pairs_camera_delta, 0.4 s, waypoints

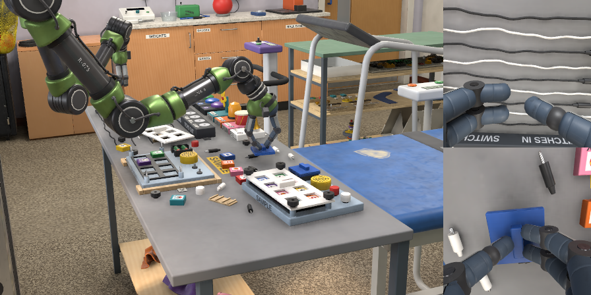R 121 -11 1766, 3 95 30, -99 8 -14, 7, tips 0 -12 145, 12 12 146, -12 12 146. L -380 -234 2292, 3 95 30, -27 -28 92, 13, tips 0 15 129, 12 -14 130, -12 -14 131. Base. Camera 1387, -3 -95 -30

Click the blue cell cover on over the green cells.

R: position x=-127 y=-28 z=+15 rotation rx=-0.5 ry=-5.1 rz=-1.6 grip=-7 thumb thumb_x=+0 thumb_y=+13 thumb_z=-6 index index_x=+0 index_y=-12 index_z=-5 middle middle_x=+0 middle_y=-12 middle_z=-5 | L: position x=-1 y=+0 z=+0 grip=-1 thumb thumb_x=+0 thumb_y=+0 thumb_z=+0 index index_x=+0 index_y=+0 index_z=+0 middle middle_x=+0 middle_y=+0 middle_z=+0 | base forward=+0 left=+0 turn_left=+0.0
